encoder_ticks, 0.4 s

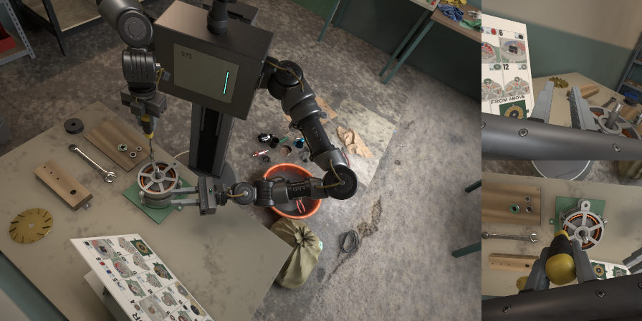R joints 149 11 -121 129 -40 35 -150, 364 -93 305, 1 0 -100, 4 100 0, 29. L joints 72 47 -110 120 27 -3 -117, 510 57 196, 43 -90 1, -90 -43 0, 24. Torso joints 725. Base. Camera 858 215 973, -58 -1 -81, -27 95 18
3743,2169,667,3512,1595,2442,338,29,2863,2587,793,3410,2350,2011,713,24,725,0,0,2048

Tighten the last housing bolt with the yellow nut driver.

3734,2165,665,3516,1595,2429,338,0,2863,2587,793,3410,2350,2011,713,24,725,0,0,2048
